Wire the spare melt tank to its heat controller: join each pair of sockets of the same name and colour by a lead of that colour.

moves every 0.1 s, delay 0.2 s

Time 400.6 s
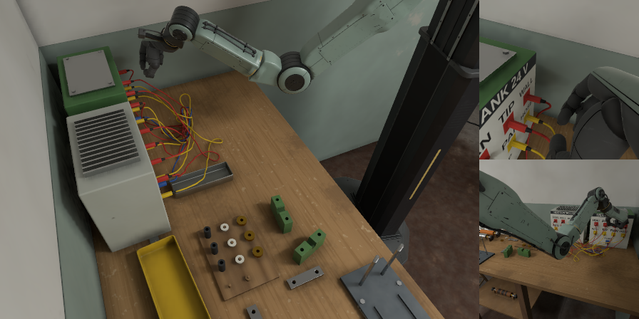C548 R424655487458589483461499592009t522536629i524575631m508552584r486550573e538645470

R545491489497494505500t500497499i499503500r500499503
R545489483498493503500t500491501i499508500
R543488480498492502500t500489502i499510500
R542488478498491501500t498490505i499510502
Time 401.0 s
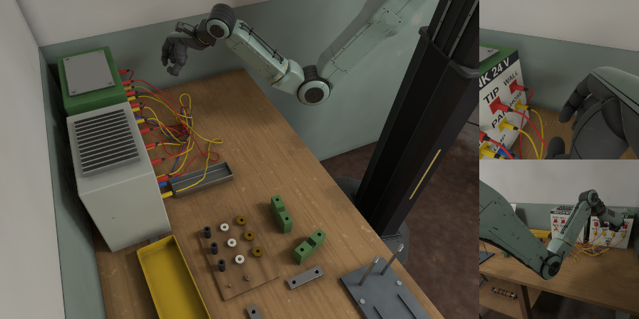C548 R443651484451584476455500590015t522532628i523579630m508553589r487548579e554658472

R540489479499491501500t497490510i497510508
R535490482499492501500t497490514i498507511
R529492485499494500500t499494511i498507511
R520494489499495500500t497499505i499505507
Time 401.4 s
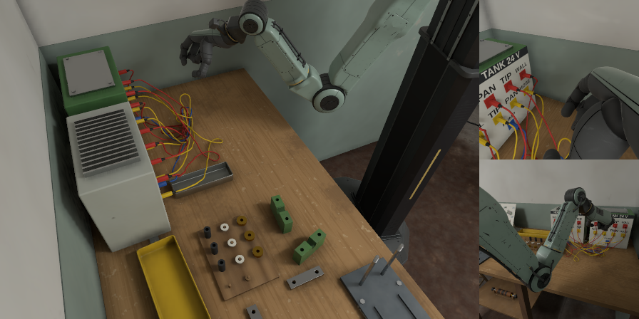C548 R461646475451582469445499583036t520518637i521593636m508553589r487548580e566664471

R512496493t500500501
R505499497t501500499
hold
hold
